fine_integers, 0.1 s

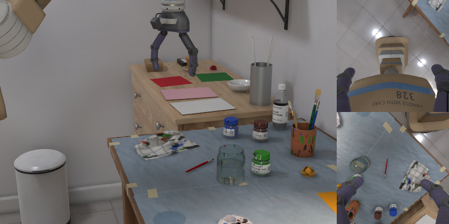R 426 -454 1057, -1 0 -100, 11 99 0, 97, tips 0 -58 146, 0 56 147. L 284 -25 1241, 0 0 -100, 0 -100 0, 126, tips 0 75 146, 0 -74 147. Camera -699 -1100 1359, 82 48 -31, 50 -86 -1
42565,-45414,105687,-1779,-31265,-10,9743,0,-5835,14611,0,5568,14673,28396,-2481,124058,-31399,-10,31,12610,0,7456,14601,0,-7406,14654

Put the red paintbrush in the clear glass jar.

45509,-47577,101808,-3018,-31281,-22,8317,0,-5235,14611,0,4368,14673,28370,-2467,124057,-31393,-10,44,12610,0,7456,14601,0,-7406,14654
